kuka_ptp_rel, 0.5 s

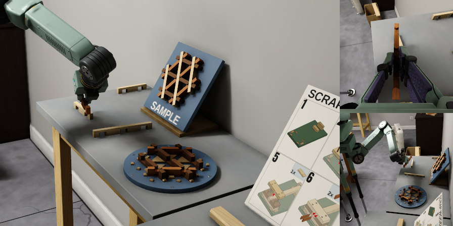R joints -30 124 96 118 90 114 -145, 667 -43 98, 34 71 -61, 90 -43 0, 11. Torso joints 580. Base. Camera -141 -1169 609, 67 64 -38, 71 -71 4

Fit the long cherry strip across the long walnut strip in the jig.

PTP_REL {A1 3.47, A2 -1.32, A3 -4.45, A4 5.21, A5 7.36, A6 -3.47, A7 8.76}
GRIP(0.0)
SET_torso({t1 1.4})
